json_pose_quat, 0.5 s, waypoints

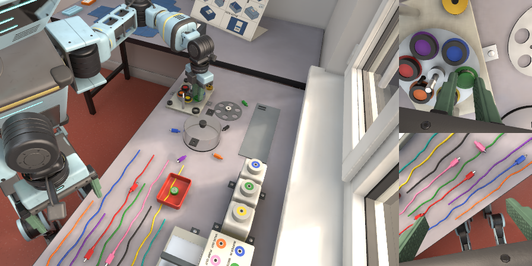R 498 9 199, 0 0 -100, 0 -100 0, 110. L 251 599 45, 0 0 -100, 100 -6 0, 24. Base. Camera 858 2 732, -48 49 -73, 67 74 6
{"right": {"position": [0.498, 0.009, 0.199], "rotation": [0.000, -1.000, 0.001, 0.000], "gripper": 0.110}, "left": {"position": [0.251, 0.599, 0.045], "rotation": [0.000, 0.726, 0.687, 0.003], "gripper": 0.024}, "base": [0.000, 0.000, 0.000]}

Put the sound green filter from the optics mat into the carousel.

{"right": {"position": [0.499, 0.009, 0.199]}, "left": {"position": [0.250, 0.599, 0.040], "rotation": [0.000, 0.727, 0.687, 0.002], "gripper": 0.018}}
